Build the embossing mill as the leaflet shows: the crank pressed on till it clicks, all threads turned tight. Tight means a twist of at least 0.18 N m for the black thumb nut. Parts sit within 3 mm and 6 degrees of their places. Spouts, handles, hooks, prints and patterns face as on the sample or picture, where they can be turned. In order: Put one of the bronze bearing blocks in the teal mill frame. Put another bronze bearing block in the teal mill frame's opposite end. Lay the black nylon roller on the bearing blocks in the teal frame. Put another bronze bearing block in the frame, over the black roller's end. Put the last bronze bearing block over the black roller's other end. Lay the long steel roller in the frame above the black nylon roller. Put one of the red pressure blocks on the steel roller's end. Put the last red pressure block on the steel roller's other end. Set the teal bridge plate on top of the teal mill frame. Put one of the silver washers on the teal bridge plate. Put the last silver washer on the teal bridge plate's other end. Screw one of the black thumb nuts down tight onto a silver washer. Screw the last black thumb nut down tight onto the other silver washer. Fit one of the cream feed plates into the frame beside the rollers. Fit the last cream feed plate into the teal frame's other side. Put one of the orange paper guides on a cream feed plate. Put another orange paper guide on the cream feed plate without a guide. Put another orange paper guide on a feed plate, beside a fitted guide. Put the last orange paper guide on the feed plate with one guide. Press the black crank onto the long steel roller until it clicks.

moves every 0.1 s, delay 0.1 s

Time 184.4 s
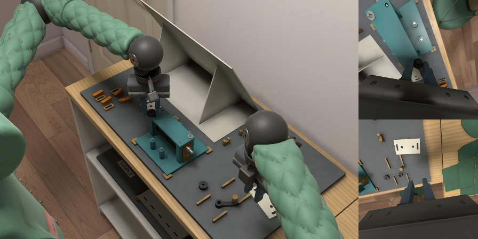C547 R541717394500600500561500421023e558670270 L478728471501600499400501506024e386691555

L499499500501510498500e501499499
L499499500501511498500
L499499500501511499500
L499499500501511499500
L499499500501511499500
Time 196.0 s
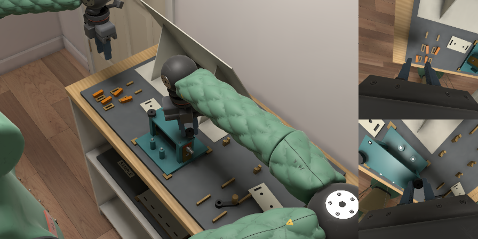C547 R505726451512599502599488506024e565661343 L440717525500600499561499421034e320693548

R501499499500500502500
R500500499499500507500
R500501499499500509500
R500502499500500508500
hold
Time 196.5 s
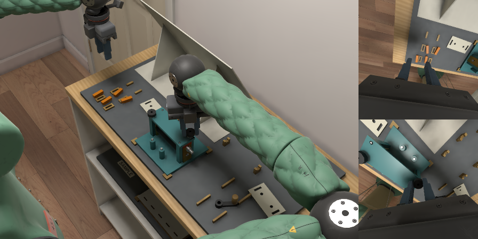C547 R506727451503600501600497506024e566664342 L440717525500600499561499421034e320693548

R500500499500500501500
R500499499500500500500
hold
hold
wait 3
R500498499501522499500
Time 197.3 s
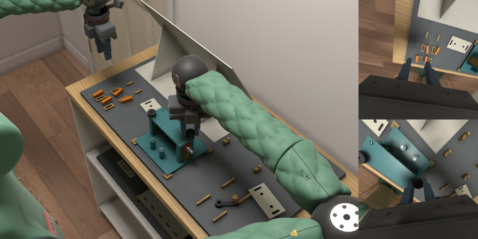C547 R506727451501600501600499506024e567666341 L440717525500600499561499421034e320693548

R500498499501543499500e497491503
R500498499501553500500
R500498499501554500500e496487502
R500498499502555500500
R500498499502555500500e495485501
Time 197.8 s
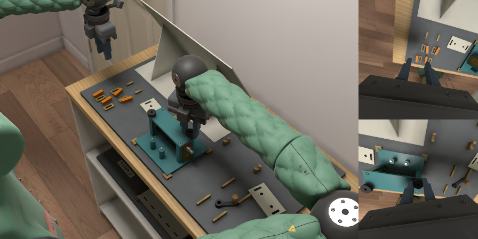C547 R506727451501600500575499434024e565659341 L440717525500600499561499421034e320693548

R500498499502553500500
R500498499502553500500e494485502
R500498499502553500500
R500498499502554500500e494485502
R500498499502555500500
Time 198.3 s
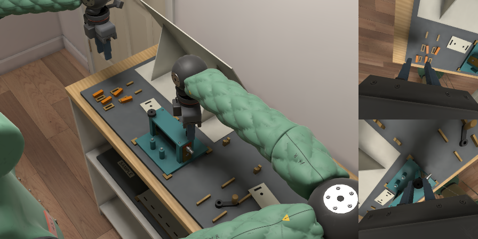C547 R506727451501600499488500401024e562650340 L440717525500600499561499421034e320693548

R500498499503554499500e493484502
R500498499503554499500
R500498499503555499500e491482502
R500498499503554499500
R500498499503553499500e489480503
